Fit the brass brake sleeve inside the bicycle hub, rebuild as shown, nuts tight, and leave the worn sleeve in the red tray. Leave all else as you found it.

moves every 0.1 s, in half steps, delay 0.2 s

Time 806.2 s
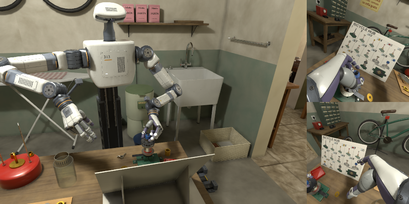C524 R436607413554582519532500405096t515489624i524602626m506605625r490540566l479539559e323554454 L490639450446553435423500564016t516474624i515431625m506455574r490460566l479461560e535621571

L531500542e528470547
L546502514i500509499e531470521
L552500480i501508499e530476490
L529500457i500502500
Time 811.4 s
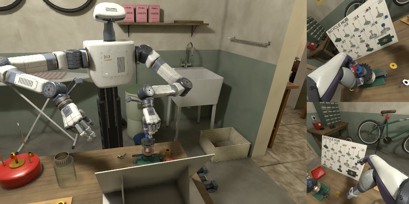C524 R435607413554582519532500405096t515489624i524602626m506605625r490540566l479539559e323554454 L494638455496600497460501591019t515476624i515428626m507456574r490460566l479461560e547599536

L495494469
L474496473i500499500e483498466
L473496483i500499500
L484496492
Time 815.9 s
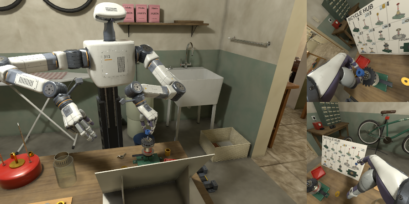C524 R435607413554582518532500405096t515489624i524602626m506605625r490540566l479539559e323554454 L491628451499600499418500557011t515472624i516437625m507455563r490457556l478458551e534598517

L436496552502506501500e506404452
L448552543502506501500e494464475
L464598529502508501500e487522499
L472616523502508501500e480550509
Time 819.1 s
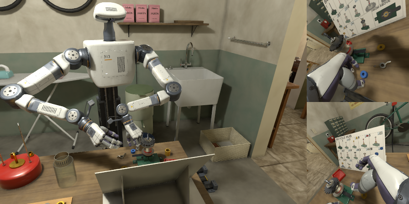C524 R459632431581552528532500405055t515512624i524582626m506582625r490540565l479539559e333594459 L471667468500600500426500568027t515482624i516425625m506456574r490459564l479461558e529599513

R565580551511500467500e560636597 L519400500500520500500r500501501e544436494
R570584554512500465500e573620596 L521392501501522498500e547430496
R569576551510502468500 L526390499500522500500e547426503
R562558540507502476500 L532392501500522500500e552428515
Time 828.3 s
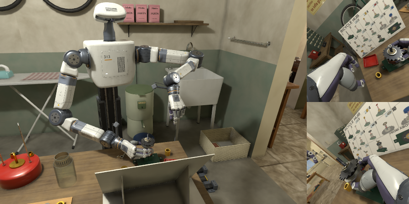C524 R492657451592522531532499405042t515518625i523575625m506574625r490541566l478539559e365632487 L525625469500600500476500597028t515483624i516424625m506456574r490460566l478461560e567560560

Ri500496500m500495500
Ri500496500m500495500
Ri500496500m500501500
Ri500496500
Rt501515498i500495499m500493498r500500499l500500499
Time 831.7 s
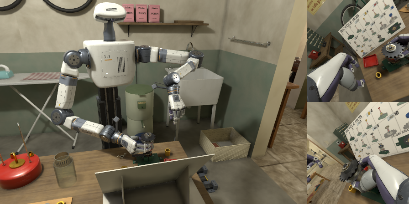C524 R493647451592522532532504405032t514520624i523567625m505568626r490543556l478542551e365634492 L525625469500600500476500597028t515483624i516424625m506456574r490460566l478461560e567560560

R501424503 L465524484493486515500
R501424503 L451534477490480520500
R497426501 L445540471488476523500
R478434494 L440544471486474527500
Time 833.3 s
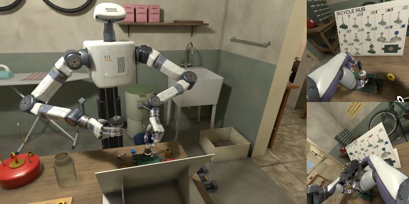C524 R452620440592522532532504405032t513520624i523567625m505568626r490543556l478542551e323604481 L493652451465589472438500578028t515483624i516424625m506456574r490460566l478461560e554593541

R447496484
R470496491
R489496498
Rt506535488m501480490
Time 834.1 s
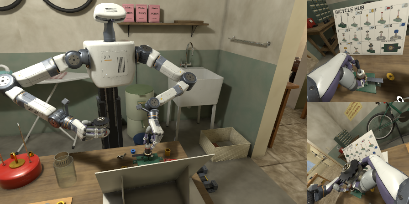C524 R439620436592522532532504405032t513520624i523566625m507568625r490543556l478542551e316580470 L493653451465589472438500579028t515483624i516424625m506456574r490460566l478461560e554593541

R501496503
Rt507535489m498480491
hold
hold
hold
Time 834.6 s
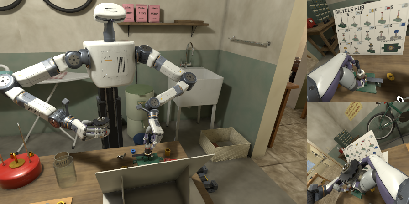C524 R439620436592522532532503405032t514520624i523566625m507568625r490543556l478542551e316580470 L493653451465589472438500579028t515483624i516424625m506456574r490460566l478461560e554593541

hold
hold
L499502502t500488500i500511500
L497504501
Li500511500
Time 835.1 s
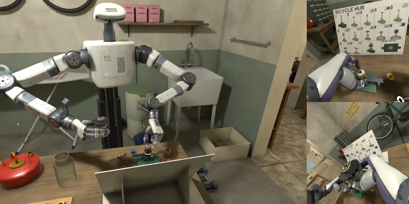C524 R439620436592522532532504405032t514520624i523566625m507568625r490543556l478542551e316580470 L493653451465589472438500579025t515481624i515426625m506456574r490460566l478461560e554593541

Lt500499500i500501500
Lt501495498i501504498m500500498r500499498l501499498
Lt501489497i501509497m500500497r500500497
Li501510497m500500497l501500497
Lt501488497i501511497m500500497r500500497l501500497
Rt507535489i498484495 Lm500500497r500500497
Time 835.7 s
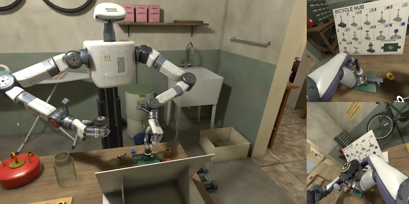C524 R439620436592522532532504405032t514520624i523566625m507568625r490543556l478542551e316580470 L493653451465589472438500579013t515472624i516434624m506456572r490460564l479460558e553593541

Lm500500497r500500497l500500498
L500496500t501488497m500500497r500500497l500500498
L500476500m500500497l500500498
L500450500m500500497r500499497l500499498e512474496
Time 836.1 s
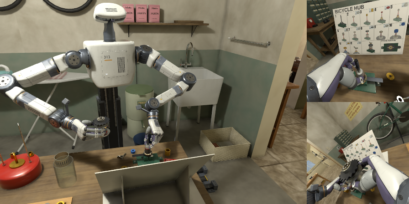C524 R439620436592522532532504405032t516520624i523567625m507567625r490543556l478542551e316580470 L493653451465589472438500579012t515472624i516434624m506456568r490460560l479461555e553593541

L502428501e516462493
L500418500m500500497l500499498e517458492
L500416500e514460492
L499416502500498500500m500499498r499499499l500499499e515462495
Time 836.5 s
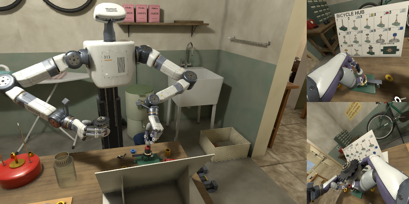C524 R439620436592522532532504405032t516520624i523567625m507567625r490543556l478542551e316580470 L493644451465589472438500578012t515472624i516434624m506456565r490459558l479460553e556588540

L496418519500494500500e510464495
L489426538500490500500
L482460557500484500500r500498499
L480504563500480500500
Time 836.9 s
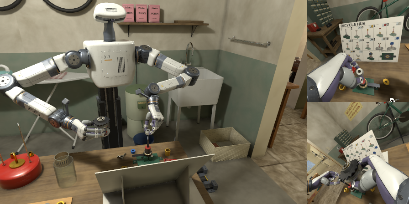C524 R439620436592522532532504405032t516520624i523567625m507567625r490543556l478542551e316580470 L493628453466589471436501577013t515472624i515434624m506455563r490458557l478459551e558581539

Rt504535488 L483556555502478501500e484546507
L489590538502478501500e477560507
L491608527499478502500e470566507
L492612525500478500500e466568510
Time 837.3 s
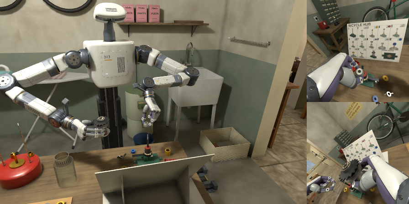C524 R439619436592522532532504405032t516520624i523567625m507567625r490543556l478542551e316580470 L489631464469589467427500568013t515472624i515434624m506455562r490457556l478459551e556588541

L492612525500478500500e463566510
L492612525500476500500e462566509
L492608525500478500500e461562511
L493600524500480500500e462554509
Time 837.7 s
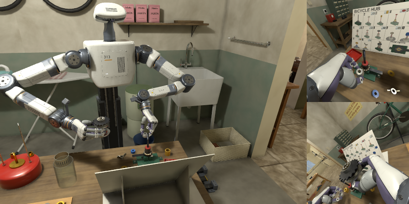C524 R439620436592522532532504405032t515520624i523567625m507567625r490543556l478542551e316580470 L488652468474589463417500556013t515472624i515434624m506455562r490457556l478459551e549601543

L494580517500484500500e467542508
L495558511500490500500e476528504
L499540506
L501530503
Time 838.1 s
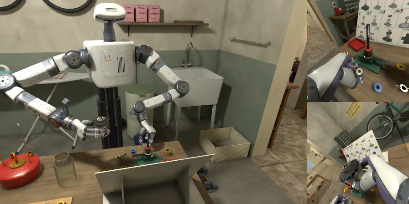C524 R439620436592522532532504405032t515520624i523567625m507567625r490543556l478542551e316580470 L487670472479589460411500545013t515472624i515434624m506455562r490457556l478459551e543610544

Rm498480490 L500518500
hold
hold
hold
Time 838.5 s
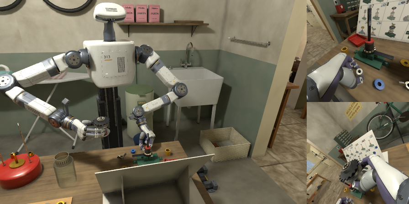C524 R439620436592522532532504405032t515520624i523567625m506567625r490543556l478542551e316580470 L487675472479589459411500545013t515472624i515434624m506455562r490457556l478459551e542611545

Lt500491498i501508498
L500498500t500497499i500503499
L500496500t500501500i500499500
L500492500t500503500i500497500
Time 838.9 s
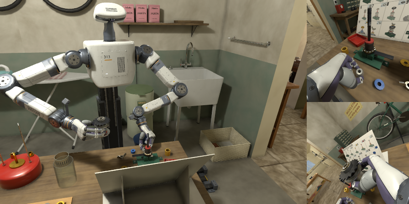C524 R439620436592522532532504405032t515520624i523567625m506567625r490543556l478542551e316580470 L487675472479589460411500545013t515472624i515434624m506455562r490457556l478459551e542611545

L500484500t500505500i500495500
L502476501t500510500i500491500m500501505r500502503l500501502
L502458497498506499500t500508501i500494501m500501506r500501503l501502505e518480494
L506438490500514500500m500500506r500502506l500501504e529464492
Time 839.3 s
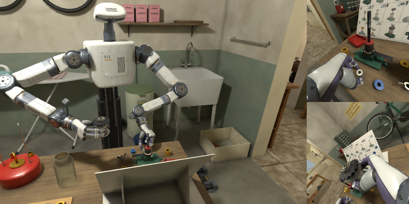C524 R439620436592522532532504405032t515520624i523567625m506567625r490543556l478542551e316580470 L487673472480589460411500545021t515478624i515428624m506455563r490457556l478459552e542610545

L511420481500524500500m500500506r500501503e541446494
L516412474500530500500i500499500m500500505r500500502l500500502e548434499
L519420465500534500500m500501504r500500502
L525436452500536500500
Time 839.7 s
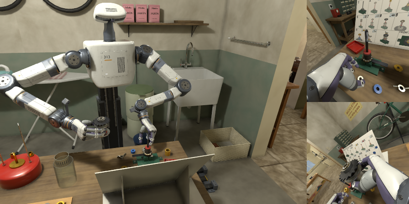C524 R439620436592522532532504405032t515520624i523567625m506567625r490543556l478542551e316580470 L489659469475589462417500556028t515483625i515424625m506456572r490459561l478460556e549601544

L531462437500536500500m500500501r500500502l500500502
L534488429500534500500m500500501r500500502e523450488
Rt504535488i499484495 L525510440500524500500r500500502e509472482
L507526458499514502500l501500501e495494481
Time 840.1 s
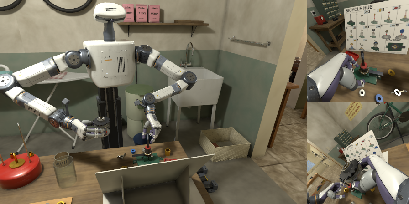C524 R439620436592522532532504405032t515520624i523567625m506567625r490543556l478542551e316580470 L494651458467589470433500574028t515483625i515423625m506457574r490459564l478460558e556590543

L491536476r500501501
L488536486r500501501
L490524494l500501501
L497510498
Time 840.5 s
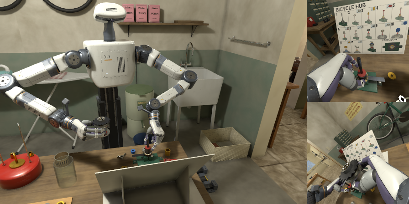C524 R439620436592522532532504405032t514520624i524566625m506567625r490543556l478542551e316580470 L493657452464589472438500578028t515483625i515423625m506457574r490460566l479460559e554591540

hold
hold
hold
hold
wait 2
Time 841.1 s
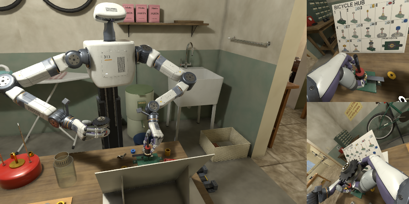C524 R439620436592522532532504405032t514520624i524566625m506567625r490543556l478542551e316580470 L493658451464589471437500578028t515483625i515423625m506457574r490460566l478461560e553592539

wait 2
L500502500t500493500i500506500
Lt500488500i500512500
L498502499t500492500i500509500
Lt500495499i500504499m500500499l501500499
L500500500t501490497i501508498m500500497r500500497l501499498
Lt501485496i502513497l501500497
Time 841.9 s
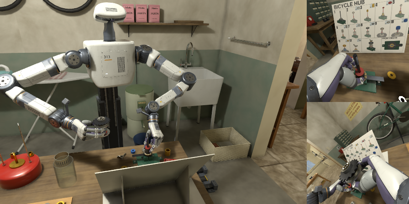C524 R439620436592522532532504405032t514520624i524566625m506567625r490543556l478542551e316580470 L493658451464589471437500578016t515475625i515432625m506457574r490460566l479461560e553592539

Lm500500497r500500497l501500497
Lt501486497m500500497r500500497l501500497
Li501512496m500500497r500500497
Lm500500497r500500497l500500498
L500496500m500500497r500500497l500500498
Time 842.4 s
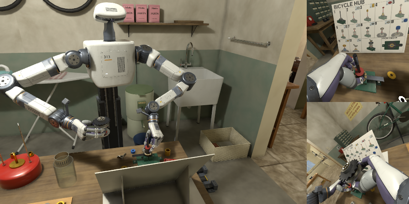C524 R439620436592522532532504405032t514520624i524566625m506567625r490543556l478542551e316580470 L493658451464589471438500578014t515474624i516433625m506457570r490460562l479461556e553592539

L500476500
L500450500i502512497m500500497r500499498l500499498
L500428500e518462494
L499418502
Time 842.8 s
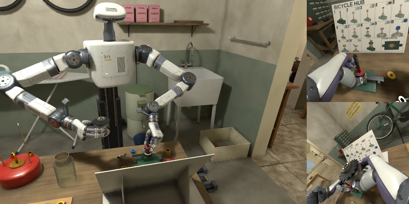C524 R439620436592522532532504405032t514520624i524566625m506567625r490543556l478542551e316580470 L493656451464589471437500578014t515473624i515433625m507456566r490460559l479461553e554591539

L500414500m500499498r499499499l500499499
L500414500
L500416500e513456494
L502416501m500499499r500499499l500499499e513452494
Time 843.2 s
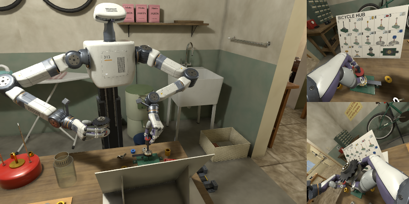C524 R439620436592522532532504405032t514520624i524566625m506567625r490543556l478542551e316580470 L493640451464589471437500578014t515473624i515433625m507456564r490459557l479459552e557583538

L518418494e514448499
L536424487501496498500e516452508
Rt506535488 L566444477500494500500r500499499e516458519
L587472469500492500500e516472528
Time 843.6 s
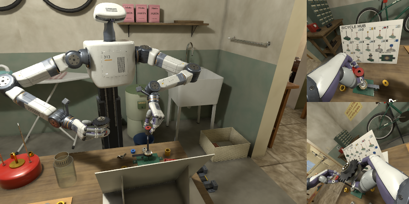C524 R439620436592522532532504405032t514520624i524566625m506567625r490543556l478542551e316580470 L495625450465589471437500578015t515473624i515433625m507455562r490458556l478458551e560574538

L590520468500492500500e511494528
L578556472500492500500
L559588480500492500500
L548598482500492500500
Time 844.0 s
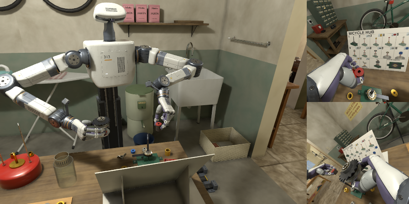C524 R439619436592522532532504405032t515520624i524566625m506567625r490543556l478542551e316580470 L510622445466589470433500575015t515473624i515433625m507455562r490457556l478458551e562571543

L540606484498492499500e487546499
L539606486498490499500e484546495
L539606486498490499500e483546494
L541604487500492500500
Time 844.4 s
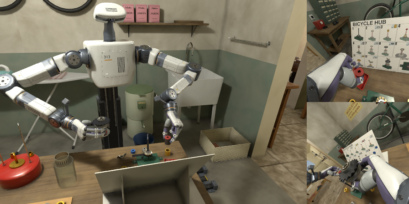C524 R439620436592522532532504405032t515520624i524566625m506567625r490543556l478542551e316580470 L520641441468589468430500571015t515473624i515433625m507455562r490457556l478458551e560580543

L535594489500492500500
L526578492
L515560495
L510546499
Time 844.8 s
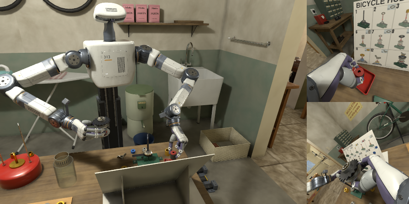C524 R439620436592522532532504405032t515520624i524566625m506567625r490543556l478542551e316580470 L527661438469589466426500567015t515473624i515433625m507455562r490457556l478458551e556589541

L503536499e488518493
L500534500500498500500e489514491
L500522500
hold
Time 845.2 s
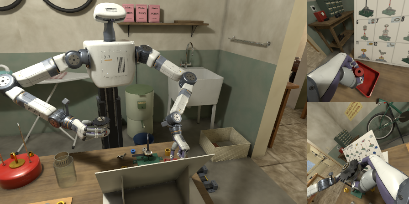C524 R439620436592522532532504405032t515520624i524566625m506567625r490543556l478542551e316580470 L528670437470589466425500567015t515473624i515433625m507455562r490457556l478458551e553593540

hold
hold
hold
hold
hold
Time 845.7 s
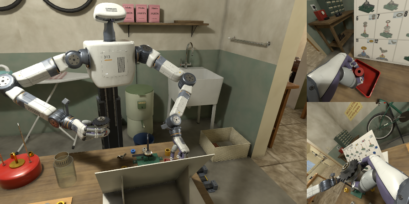C524 R439620436592522532532504405032t515520624i524566625m506567625r490543556l478542551e316580470 L529672437470589466425500566015t515473624i515433625m507455562r490457556l478458551e553594540

Lt501493499i501506499
L500498500t499500500i500501500
L500496500t500502500i500498500
L500490500t500504500i500496500
L500476500t500510500i500491500m500501503r500501502l500501501
L500458504i500491500m500501506r500503503l501503503
L495448523t500506500i500495500r500502506l500501504
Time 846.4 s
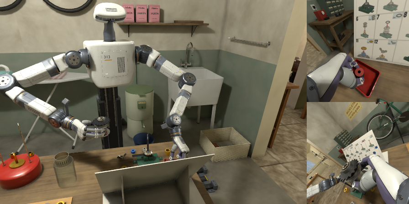C524 R439620436592522532532504405032t515520624i524566625m506567625r490543556l478542551e316580470 L528670437470589466425500566022t515478625i515428625m507455563r490458556l478458551e553593540

L489446545m500500506r500501504l500501503
L481458573m500500506r500500503l500499504e529476557
L475474592m500501505r500500502l501501504e527480568
L472504600r500500502l501501504
